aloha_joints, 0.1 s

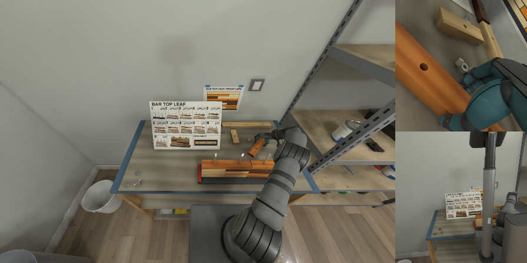R joints 38 67 -1 51 43 65 -104, 552 -250 28, 0 0 -100, 69 72 0, 35, tips 13 15 104, 17 62 105, 4 62 105. Torso joints 590. Base. Head 0 47. Camera 20 158 713, 68 0 -73, 0 -100 0
[0.656, 1.172, -0.022, 0.891, 0.750, 1.133, -1.818, 0.43, 0.013, 0.015, 0.104, 0.017, 0.062, 0.105, 0.004, 0.062, 0.105, 0.590, 0.000, 0.000, 0.000, 0.000, 0.819]

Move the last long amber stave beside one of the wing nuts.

[0.659, 1.170, -0.018, 0.895, 0.753, 1.130, -1.826, 0.32, 0.013, 0.017, 0.104, 0.017, 0.060, 0.105, 0.004, 0.061, 0.104, 0.590, 0.000, 0.000, 0.000, 0.000, 0.819]
